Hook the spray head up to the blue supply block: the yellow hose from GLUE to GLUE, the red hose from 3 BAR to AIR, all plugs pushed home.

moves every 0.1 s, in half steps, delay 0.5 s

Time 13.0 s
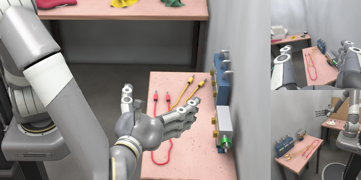C540 R509651419541509591590509458153t500408676i530590678m500590678r470590678e434575408

hold
Ri500503499r500503499
Ri500513494r500513494
Ri500520490r500520490
Ri500528483r500528483
Ri500522485r500522485
Ri500512491r500512491
Ri500506495r500506495
Ri500503497r500503497
Rt500501500m500499500
R501502504498498498500t500509500m500491500
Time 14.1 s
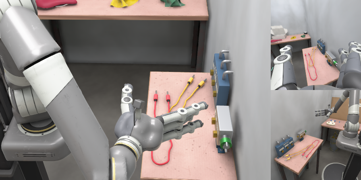C540 R509651419541509591590509458153t500407676i530619662m500590678r470619662e434575408

R504506511495496495500t500512500m500488500
R511514522491494492500t500511499m500489499
R517522535486490488500t500509499m500490499
R521528546481486483500t500508500m500489500
R524530553475486480500t500507500m500488500
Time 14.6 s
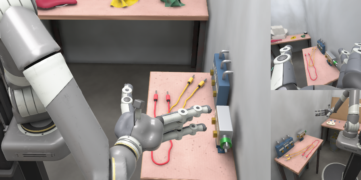C540 R509651419541509591591508458153t500410676i530621660m500587679r470621660e434575408

R525532557473484477500t500507500m500488500
R525534559475484478500t500507500m500488500
R527534557475484478500t500507500m500488500
R526534555473484477500t500508499m500488500
R523534556473484479500t500509500m500488498
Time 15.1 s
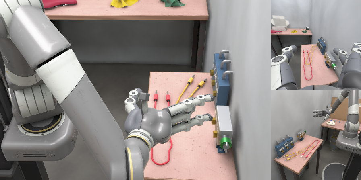C540 R514658429533518593594489468120t500425676i530621660m500568678r470621660e438575409

R525534559475484480500t500509500m500488493
R525532557475484478500t500510500m500488487
R525532557473484477500t500510500m500488485
R523532558473486477500t500510500m500489489
R523534558475486478500t500509498m500490495
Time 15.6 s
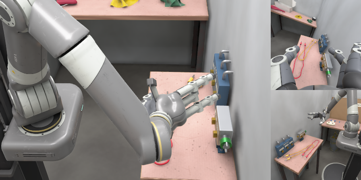C540 R521668445523534591593464490091t500435676i530621660m500550678r470621660e443574414

R525534557475484478500t500511490m500498498
R525534557473484477500t500512486m500496499
R525532559474484475500t500512484
R523532558474484475500t500511489
R523534556473486477500t500509494
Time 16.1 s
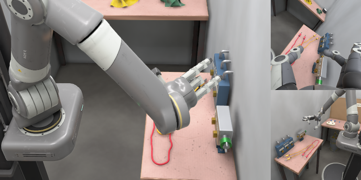C540 R528678462518551584582445516059t500449676i530621660m500531661r470621660e447573420

R523534556475486478500t500507499
R523532558475484478500t500498504i500502498m500493497r500502498
R523532558474484475500t500495502i500504497m500499500r500504497
R523534558474484475500t500503499m500499500
R523536558475484478500t500504499m500503502
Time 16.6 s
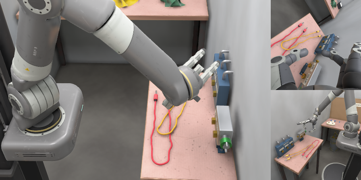C540 R535688478518566573564436543037t500467657i530621660m500527660r470621660e451574426

R523534558475484478500
R523534558474484475500t500502500
R523534558474484475500m500501500
R523536558475486478500
R521534556477486478500
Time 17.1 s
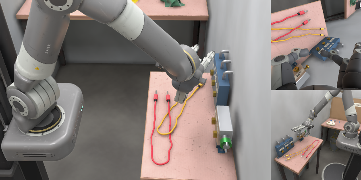C540 R542698494522578559541438567033t500469658i530624658m500525659r470624658e459575432

R520532552477486478500
R519530548479488480500e517512568
R517526543481488483500e511512567
R516526539482488485500e504514574
R516524539482490483500e497514579
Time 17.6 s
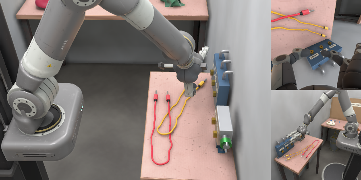C540 R549708510532584544516450585033t500471658i530625657m500526660r470625657e467579444

R514524539482490483500
R514524537482490485500
R516526537482490485500
R516528541482488483500
R516530541481488483500
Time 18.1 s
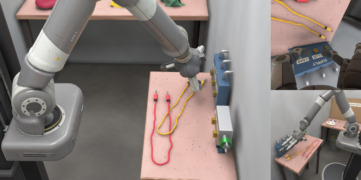C540 R554716522541585533498465594033t500471658i530625657m500527660r470625657e470583464

R516528537482490483500
R513528532484492485500
R509524520489494490500
R503516509
R500508500498500498500
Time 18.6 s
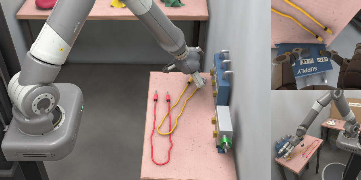C540 R558723534550583524483483597033t500471658i530625657m500527660r470625657e467590488

R500504500
hold
hold
hold
hold
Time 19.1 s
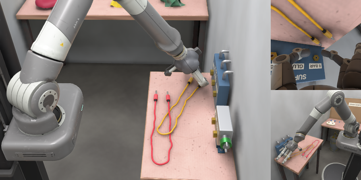C540 R560728539555581520477492597033t500471658i530625657m500527660r470625657e463597501

R502512500499498504500
R504526501496498510500
R506536499496498513500
R502540500497498516500
R502530498498498510500
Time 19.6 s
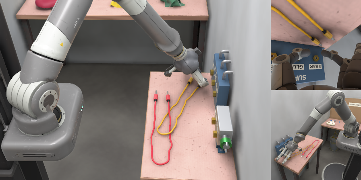C540 R560729539556581519477492597033t500471658i530625657m500527660r470625657e463597501

R500518498499498504500t500504500m500496500
R498508502t500505500m500495500
Rm500495500
Rt500504500m500495500
R500500498m500498500
